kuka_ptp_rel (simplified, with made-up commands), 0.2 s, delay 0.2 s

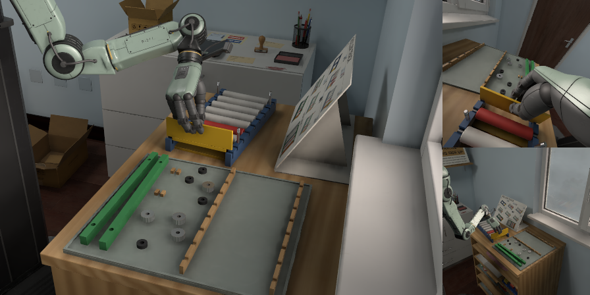R joints -44 13 94 -46 -114 116, 518 205 93, 30 -1 -95, 12 -99 5, 1, tips 19 44 148, 30 64 150, 8 65 149, -13 52 68. Torso joints 758. Base. Camera 1153 -718 668, -45 74 -49, 84 54 4

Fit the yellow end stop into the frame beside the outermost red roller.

PTP_REL {A1 0.03, A2 0.01, A3 -0.26, A4 0.19, A5 0.16, A6 0.11}
GRIP(0.0)
